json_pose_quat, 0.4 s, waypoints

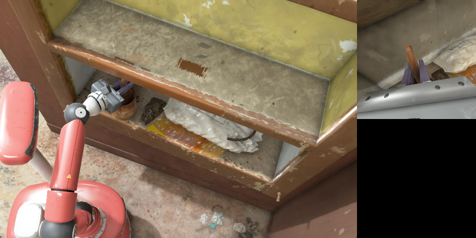R 274 373 193, 68 71 -21, 69 -71 -13, 14. Camera 351 -274 1095, 9 48 -87, 100 -5 8
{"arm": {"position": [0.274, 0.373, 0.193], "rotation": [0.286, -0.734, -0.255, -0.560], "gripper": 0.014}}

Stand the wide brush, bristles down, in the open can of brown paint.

{"arm": {"position": [0.274, 0.372, 0.177], "rotation": [0.265, -0.728, -0.274, -0.569], "gripper": 0.000}}
